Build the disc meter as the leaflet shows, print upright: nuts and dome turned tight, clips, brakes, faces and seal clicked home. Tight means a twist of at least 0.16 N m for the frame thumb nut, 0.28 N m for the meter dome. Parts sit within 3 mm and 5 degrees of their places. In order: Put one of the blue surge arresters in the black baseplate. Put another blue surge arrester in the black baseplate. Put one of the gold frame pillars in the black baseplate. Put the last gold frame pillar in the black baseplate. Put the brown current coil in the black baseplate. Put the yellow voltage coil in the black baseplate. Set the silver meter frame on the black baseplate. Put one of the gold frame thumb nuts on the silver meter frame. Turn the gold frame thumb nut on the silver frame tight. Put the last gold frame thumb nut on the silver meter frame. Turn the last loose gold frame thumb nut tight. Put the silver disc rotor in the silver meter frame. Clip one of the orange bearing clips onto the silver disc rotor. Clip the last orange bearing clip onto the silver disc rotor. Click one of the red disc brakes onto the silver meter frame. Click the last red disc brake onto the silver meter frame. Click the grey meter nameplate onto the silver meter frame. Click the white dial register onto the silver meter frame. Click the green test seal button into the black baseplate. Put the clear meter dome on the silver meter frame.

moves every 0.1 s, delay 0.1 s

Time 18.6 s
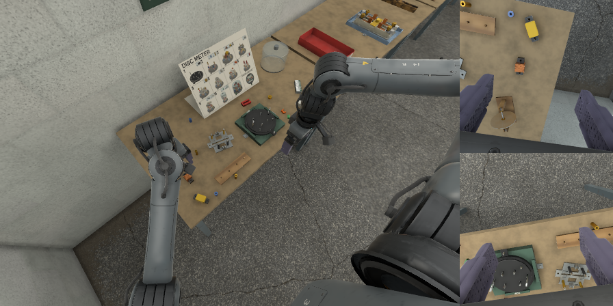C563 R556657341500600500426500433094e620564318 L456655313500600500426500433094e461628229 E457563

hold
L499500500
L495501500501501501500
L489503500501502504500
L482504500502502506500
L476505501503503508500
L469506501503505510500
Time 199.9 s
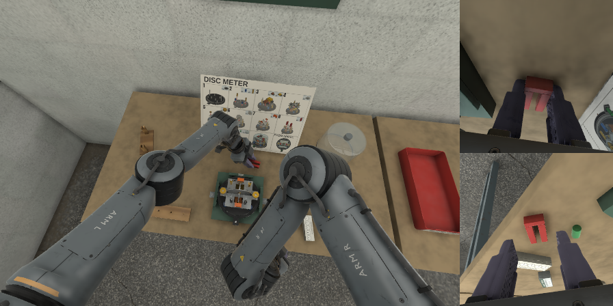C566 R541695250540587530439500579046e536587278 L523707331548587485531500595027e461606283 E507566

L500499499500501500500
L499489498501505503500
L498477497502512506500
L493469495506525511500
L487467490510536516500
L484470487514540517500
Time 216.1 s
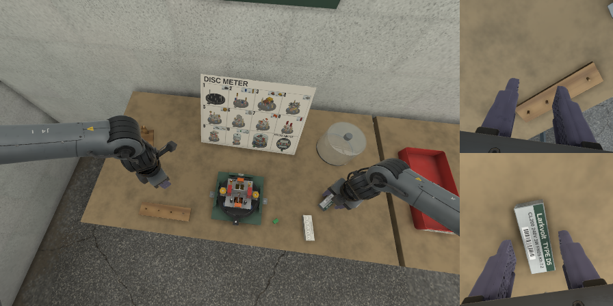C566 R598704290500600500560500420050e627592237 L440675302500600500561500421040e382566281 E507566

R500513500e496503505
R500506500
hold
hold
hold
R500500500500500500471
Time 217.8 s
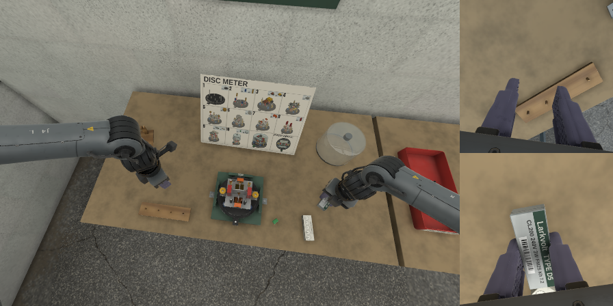C566 R587693289500600501581500441031e627587240 L440675302500600500561500421040e382566281 E507566

R451469498500462500500
R450472497500459500500
R448475497499457500500e481489530
R447477497499457500500e475488534
R447479497500457500500e470483536
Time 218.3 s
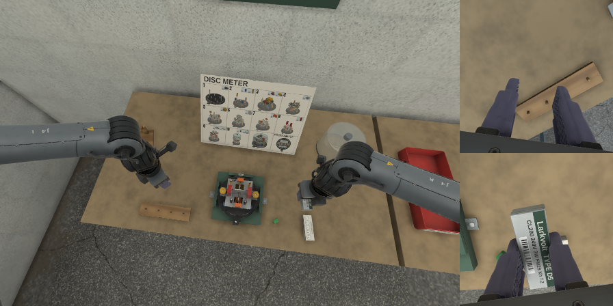C566 R561679288500600501600500508031e621583251 L440675302500600500561500421040e382566281 E507566

R446482497500457500500e464477538
R446484497499457500500e457476538
R444487497499457500500e453483534
R443491497500459501500e453491528
R442494497500462501500
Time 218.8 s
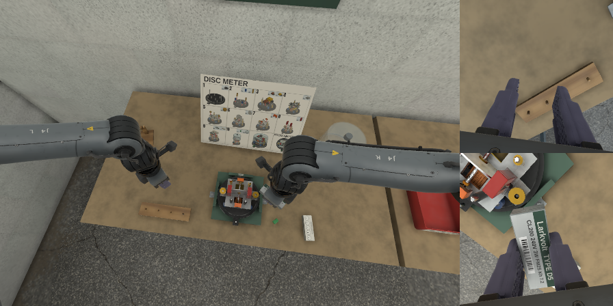C566 R528670286500600500554500584031e594571274 L440675302500600500561500421040e382566281 E507566

R447500497500467500500
R454507498500474500500
R467512498500482501500
R483515499500490501500
R495512500500496500500
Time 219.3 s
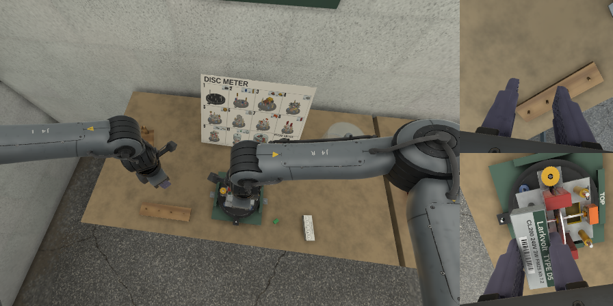C566 R506674285500600500513500599031e573574281 L440675302500600500561500421040e382566281 E507566

hold
hold
R500500500
hold
R500502500
R500506499501500501500
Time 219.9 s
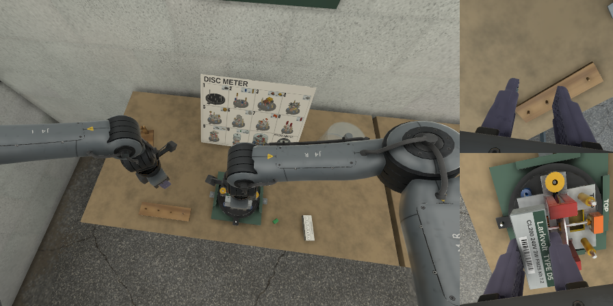C566 R506676285500600500512500599031e572575281 L440675302500600500561500421040e382566281 E507566

R500509499
R500510499
R500510500
R500509500
R500510500
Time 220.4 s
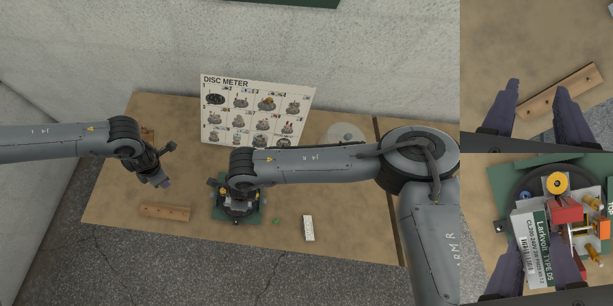C566 R506680285499600500512500599031e572578281 L440675302500600500561500421040e382566281 E507566

R500514500
R500515499
R500515499
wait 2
R500507499
R500500499
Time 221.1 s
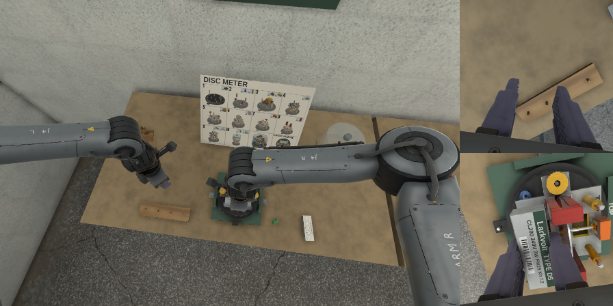C566 R506680285499600500512500599031e572578281 L440676302500600500561500421040e382566281 E507566

R500498499
hold
hold
hold
R500498500500500500510
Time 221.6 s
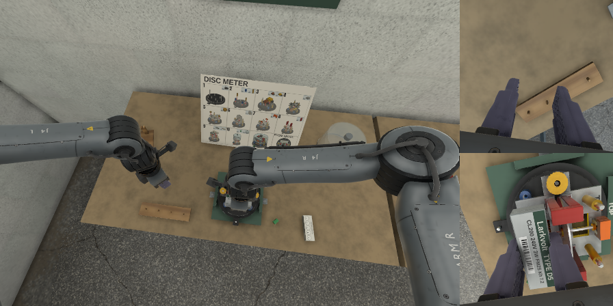C566 R506680285499600500512500599031e572578281 L440675302500600500561500421040e382566281 E507566

R500498500500500500506
hold
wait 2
R500499500
R500498500
R500489500
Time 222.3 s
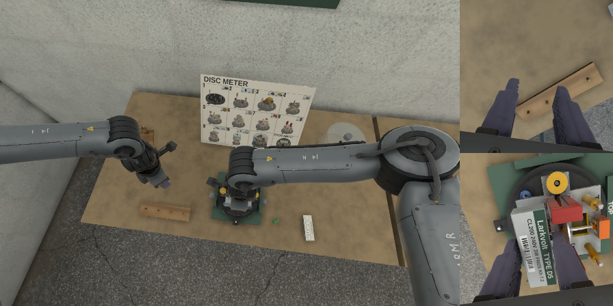C566 R506679285499600500512500599037e572578281 L440675302500600500561500421040e382566281 E507566

R501480499500501500513
R508479498500505500500
R519483495500510500500
R535493489500519500500
R549504485500527500500e546500484
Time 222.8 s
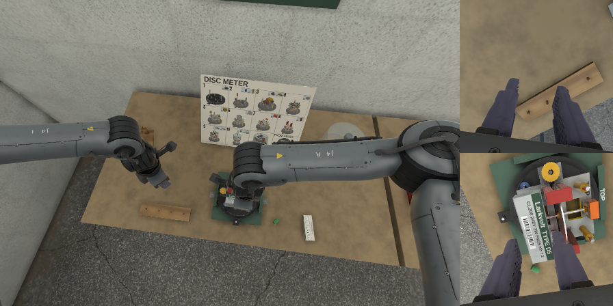C566 R512670283499600501524500597045e583573278 L440675302500600500561500421040e382566281 E507566

R555513483500533500500e550506478
R556517483499537500500
R555522483499539500500
R553525484500540499500
R552527484500539499500
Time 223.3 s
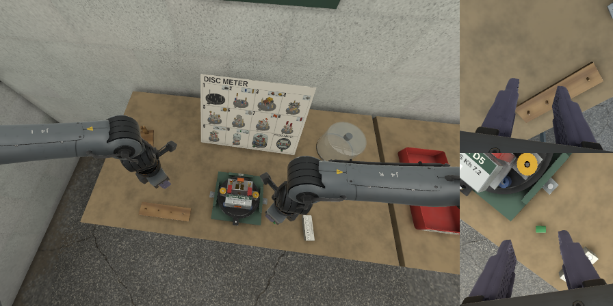C566 R539677275499600500575500566050e606577266 L440675302500600500561500421040e382566281 E507566

R552527484500537500500
R549525485500532500500
R543522487500525500500
R532515491500517500500e518500473
R522509494500511500500e510497484
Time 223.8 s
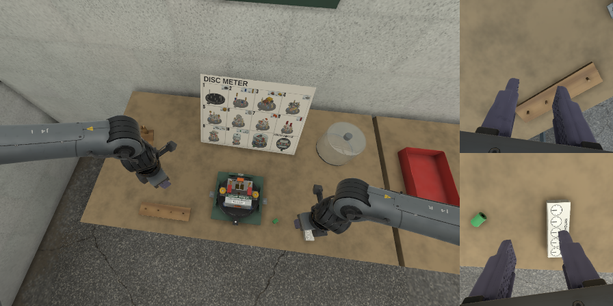C566 R566691266500600500600500507050e626583244 L440675302500600500561500421040e382566281 E507566

R511504497e504499492
R503501499500501500500
hold
hold
hold
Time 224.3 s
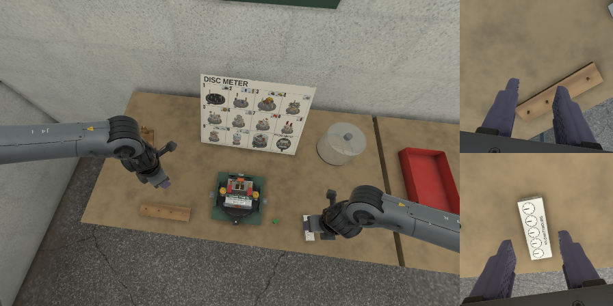C566 R573694264500600500600500497050e629583239 L440675302500600500561500421040e382566281 E507566

R499511500
R499521500
R499525500
R500524500
R501520500
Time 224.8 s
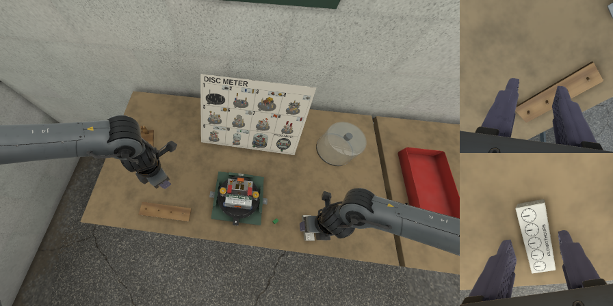C566 R572703264500600500600500497050e627587240 L440675302500600500561500421040e382566281 E507566

R500514500
R500507500
hold
hold
hold
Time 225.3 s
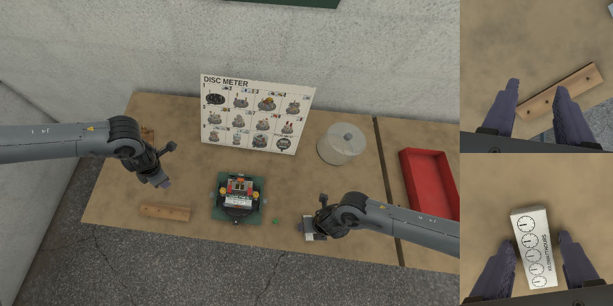C566 R572708264500600500600500497050e625590241 L440675302500600500561500421040e382566281 E507566

hold
hold
R500500500500499500471
hold
hold
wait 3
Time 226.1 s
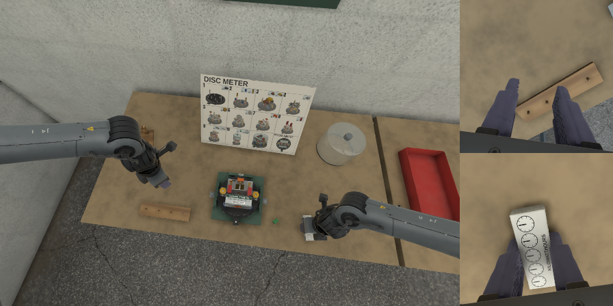C566 R572708264500600500600500498031e625590241 L440675302500600500561500421040e382566281 E507566

R499493501500502500500 L506502496501500499492
R496480502500505500500 L516504490502500497500
R489468507500511500500 L528507481504500494500
R476461514499520500500e491487519 L537509470507501491500
R463459521499529500500 L543510463510501488500
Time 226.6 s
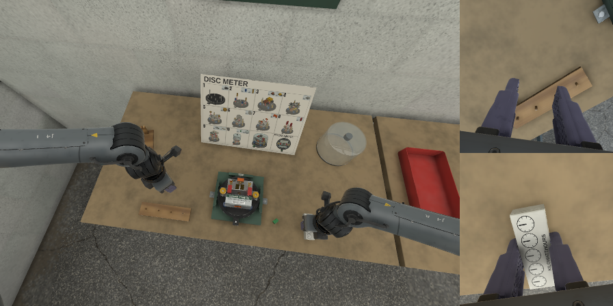C566 R569698267500600500599500484031e625585244 L449678296506600505561500421032e383570281 E507566

R456460525500534499500 L546510462511500486500
R454464526500537500500 L550511464511501484500e504530498
R453468527500539500500e463489540 L553512467512501483500e506537496
R454473527499539500500e457477542 L552512472512501484500
R457478525500535500500e458477536 L548511478511501485500e502550483
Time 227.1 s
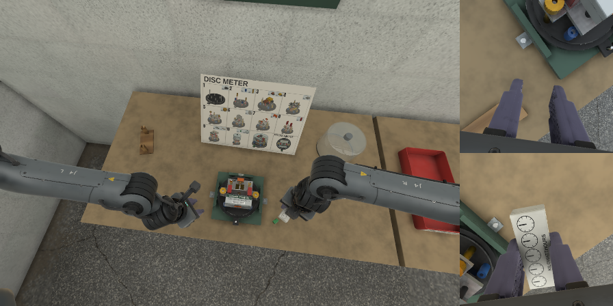C566 R544677281500600500567500426031e607579265 L477684276534591525560500420032e386589280 E507566

R459482524500532500500e460482528 L545511483511500485500e501558474
R457486524500531500500e458486525 L546513486511500486500e509561471
R455489526500531500500e454486523 L549513490511501486500e520561471
R455496527500529501500e452491519 L553514493511501485500e535555478
R457504525501525500500e454504514 L556516495512500485500
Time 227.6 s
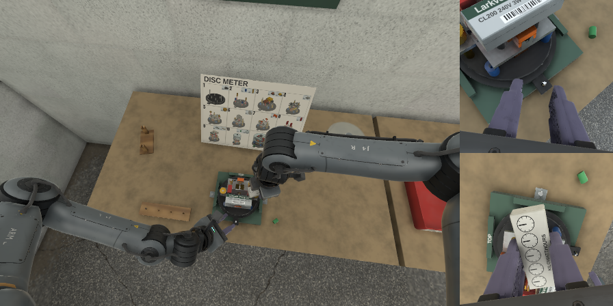C566 R520669295500600500512500401031e582571279 L503691267556573540559499419032e395620267 E507566

R468511519501519500500e466512508 L557515495511500486500
R483516509500511500500e481513503 L553514494510501488500
R495514503500505500500e494509500 L543511495507501491500
L530507495505500494500
L516504497
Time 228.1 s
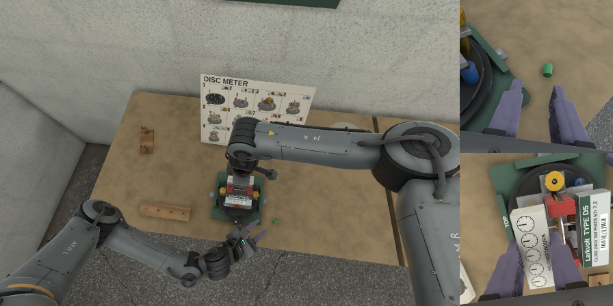C566 R508675301500600499487499401031e571576281 L529697264569553549558499419032e416634262 E507566

hold
hold
hold
L500501500
R501501500 L502502501
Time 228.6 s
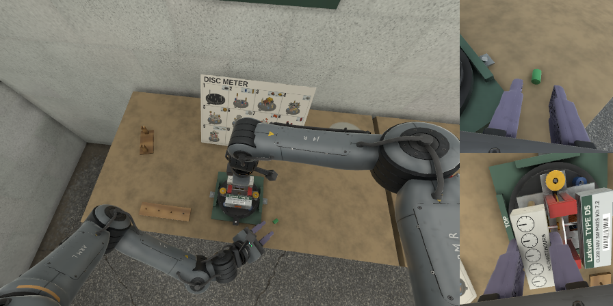C566 R508675302500600500487500401031e571576281 L533699263570550551559500419032e420637259 E507566

R501505500 L509506506
R501509501 L516510510
R501510500 L519513512500500499500
R500510500 L518513512
R500510500 L513509510
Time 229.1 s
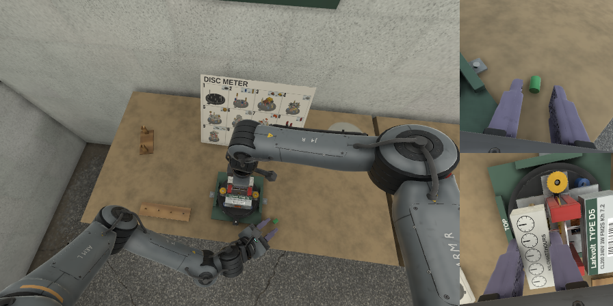C566 R508679302500600500487500401031e570578281 L540704268570550551559500419032e427638259 E507566

R500509500 L508506507
R500513500 L504503503
R500516500
R500516500
hold
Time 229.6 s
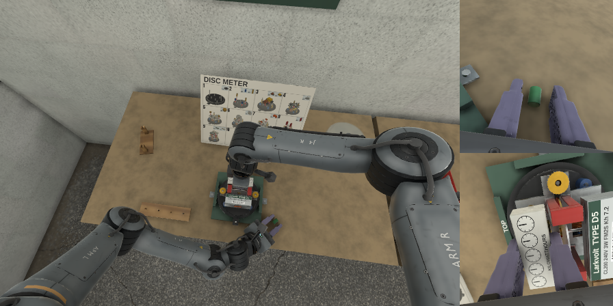C566 R508680302500600500487500401031e570579281 L543706270570550551559500419032e429638258 E507566

hold
R500511500
R500507500 L500501501
R500502500
R500499500
R500498500
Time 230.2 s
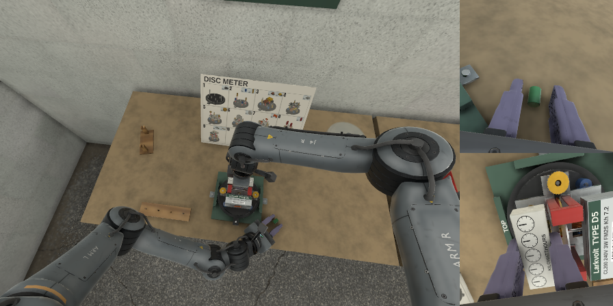C566 R508680302500600500487500401031e571579281 L543706270570550551559500419032e429638259 E507566

hold
hold
R500498500500500500510 L500501501500500500474
R500498500500500500506
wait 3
R501500500500500500500
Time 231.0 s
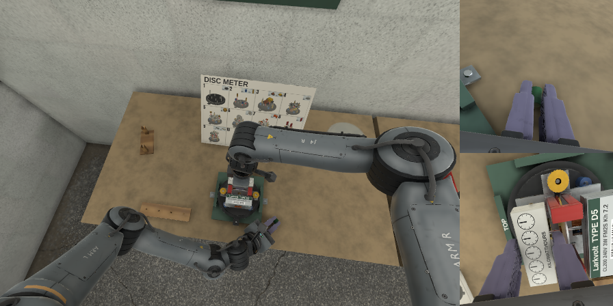C566 R508679302500600500487500401037e571579281 L543706271570549551559500419013e429638259 E507566

R500495500 L499496498499502502500
R500484500 L498488496498507504500
R504479502500500500507 L497484492496515507500
R509482505500499500500 L492487484494524513500e482465540
R516486507500498499500 L487490478493530517500e487458544
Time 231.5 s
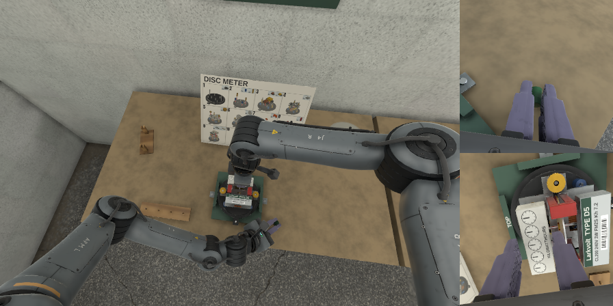C566 R510672302500600500488500401037e574574281 L541700266573560532540501408013e423629270 E507566

R529490512500496497500e514486498 L484493478494534520500
R540493517499495497500e519485496 L481494479496536522500
R549494521499494496500 L479494481500537523500
R554496523500493495500 L476494484503539525500
R555498523500492495500 L473494488507540525500
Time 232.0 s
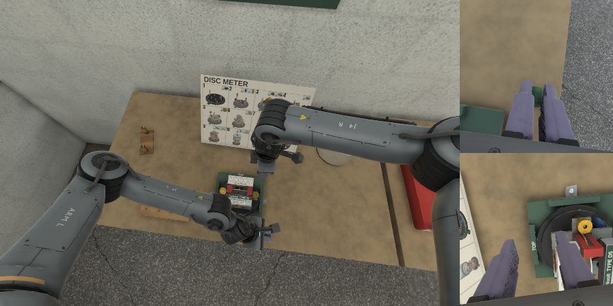C566 R530668311506600500497500400044e582568279 L532697256553585491480502402013e427611285 E507566

R556498524500491495500 L473493493510540524500
R555498524501491495500 L473493498514540522500
R555499523501491494500e513491494 L473493502517540519500
R555499524501491494500e510491495 L474494506520540516500
R554499524501491494500e510494495 L475494510522540513500
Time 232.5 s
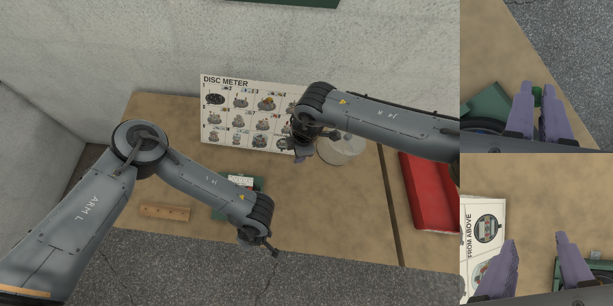C566 R564666326516599503516500401044e593563274 L516692255503600498413501450013e460587292 E507566

R555500524501491494500e508497496 L478494515523540509500e533480492
R555502524501491494500e506499497 L479496518524540505500e523487493
R554501525502491495500 L481499521524539501500e507500497
R554501525502492495500e507508496 L484502522523537498500e488514502
R550501523502493496500e506512497 L489507516517527498500e484517504
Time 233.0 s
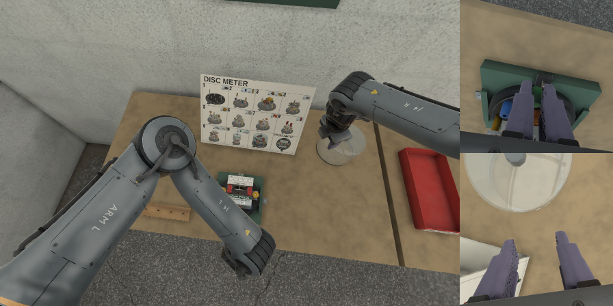C566 R592667338525597508531500405044e596562273 L506691264507593536401501517013e469582289 E507566

R544501520502494497500 L495511508510516498500
R536500515501496497500 L499509504505507498500
R524500511501498498500e499510500 L500503501501502499500
R511500506
hold
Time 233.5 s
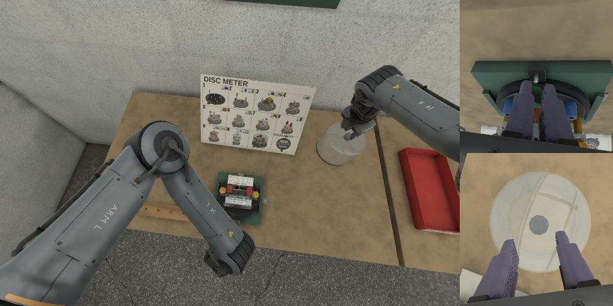C566 R612667347528595512538500408044e597569272 L503694268519587546408500538013e464587290 E507566

R500500500
hold
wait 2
L501504500
L501508500
L501508499
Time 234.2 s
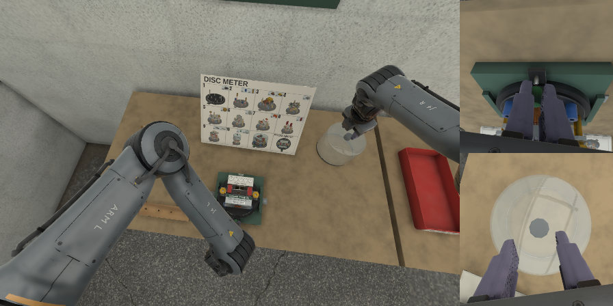C566 R612667347529595512538500408044e597569272 L503696268519587546407500538013e465588290 E507566

L500507499
L500504500
hold
hold
R504510500 L500503500
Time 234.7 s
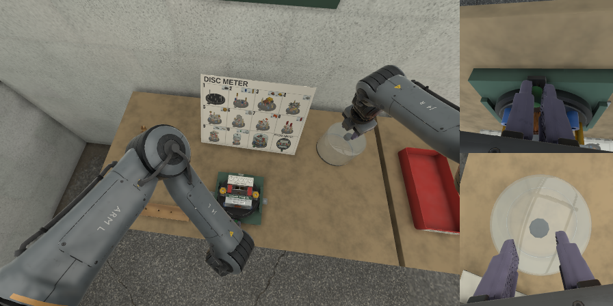C566 R612667347528595512538500408044e597569272 L504698268519587546407500538013e465589289 E507566

R508520500500499500500 L500506500499500500500
R509525500 L500508499
R508524502 L500509499498500500500
R507519502 L500512499497500501500
R505513501 L500515499497500502500
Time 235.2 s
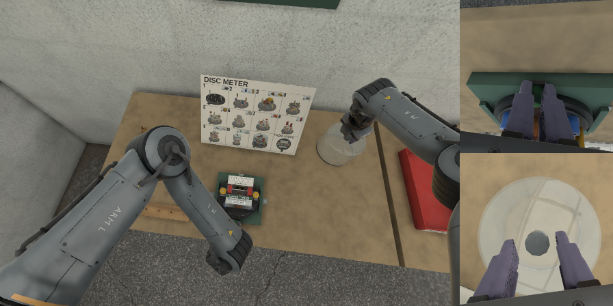C566 R616679347528595512539500408044e594578273 L504700268519587545408501538013e465589289 E507566

R503506500 L500516498497500502500
L500514498
hold
hold
L500506498498499500500
L500500499500500500500
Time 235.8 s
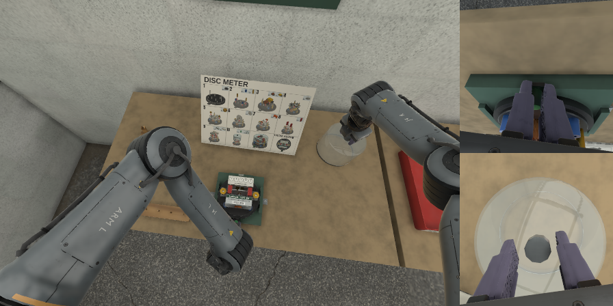C566 R616680347528595512539500408044e593579273 L504701268519587545408500538013e465590289 E507566

L501499499500500500500
R502503499
hold
hold
R502503499500500499472 L500499499500500499510
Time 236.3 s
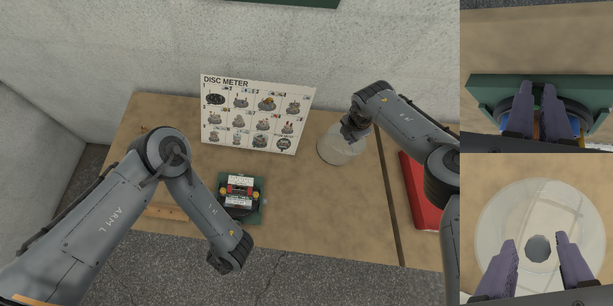C566 R616679348528595512539500408044e593579274 L504700268518587545407500538013e465589289 E507566

hold
hold
hold
hold
L500500500
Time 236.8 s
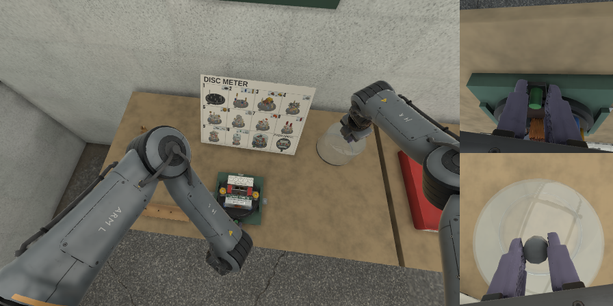C566 R616680348529595512539500408027e592579274 L504700268519587545408501538023e465589289 E507566

R499501499 L499498500
R498492498 L499489500
R494481496500498500500 L498480500500499501517
R482469493500495500500 L494477504499494501500e493493504
R470465485500492500500 L487478508497486501500
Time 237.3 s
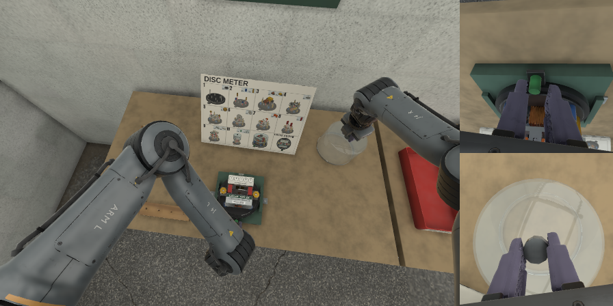C566 R613672345528595513542500409027e598571272 L502693268517588545406500534023e463586291 E507566

R459466480500489501500e525474485 L473481515495475501500e485487508
R454469478500488501500 L462484520493465501500e484475510
R452471478500487500500 L458487521492459500500e482468510
R451473478499486500500 L459489520491457499500e468473511
R450475476499485500500e500478497 L462491518491457497500
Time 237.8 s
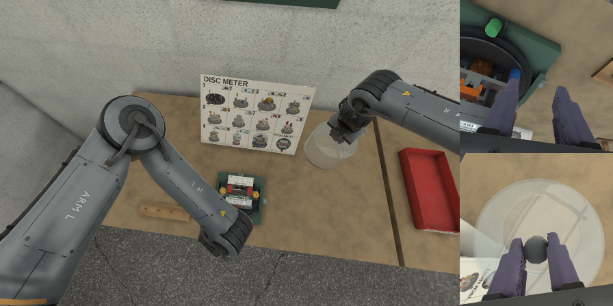C566 R588656333525595519562500422027e607559265 L483684278490593534405501469040e451574296 E507566

R450477476500485501500e497479499 L464493517492458496500
R449479475499485501500 L466493516493458495500
R448481475499484500500 L467493517494457494500
R447482475500483500500 L467494518495457492500
R447484474500484500500e483484508 L467494518496458491500e433501486
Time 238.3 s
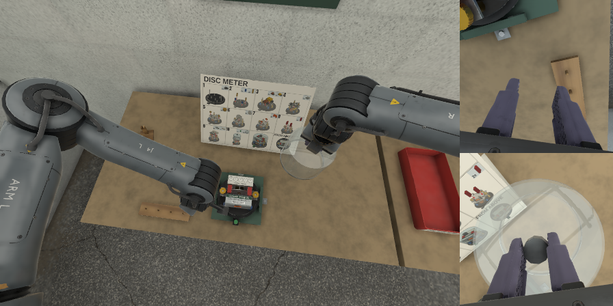C566 R560644320517595526583500444027e604550266 L464680287483598508459500409040e418569297 E507566

R447486474500485500500e477481510 L466494519498458491500
R447487474499485500500e470474510 L465494521499458492500
R447490473499485500500e466478511 L465494522500461492500
R447492474500486500500e465487512 L467494522502466493500
R446496473500487500500e463494513 L473495517502476495500
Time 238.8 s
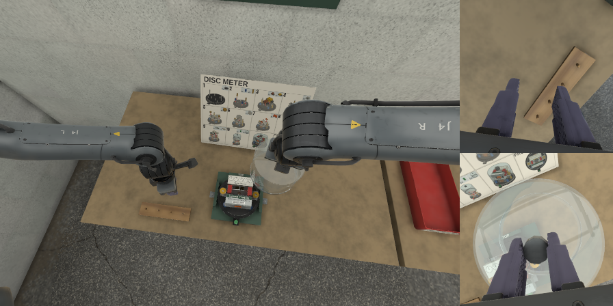C566 R533639306510595529595500468027e591540271 L447677298496600499528500404040e391569287 E507566

R448499474499488500500e460497513 L482496512501485497500
R455505477499490500500e462500511 L492498506501493499500
R463509482500492501500 L498500502
R478512488
R490512495500498500500
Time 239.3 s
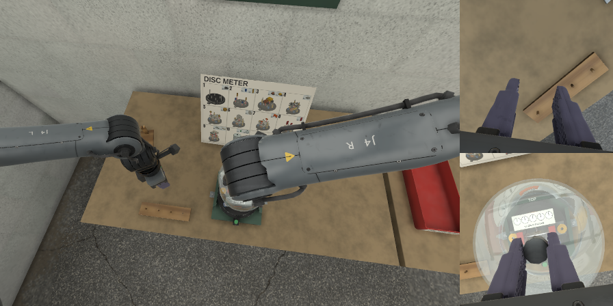C566 R508641294504595530599500486027e571539277 L440675302500600500547500412040e381568280 E507566

R497508499
hold
hold
hold
R501504501
R501509502500499500500
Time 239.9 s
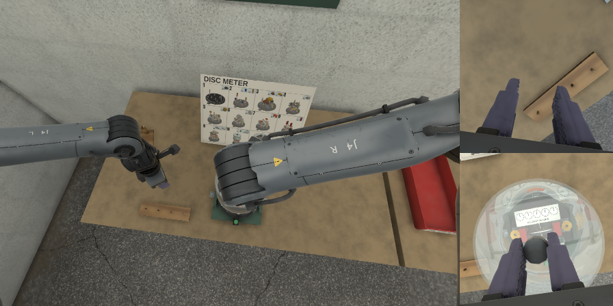C566 R507644293504595530599500487027e568543279 L440675302500600500546500411040e381568280 E507566

R500513501
R500516500
R500522500
R500529500
R500531500
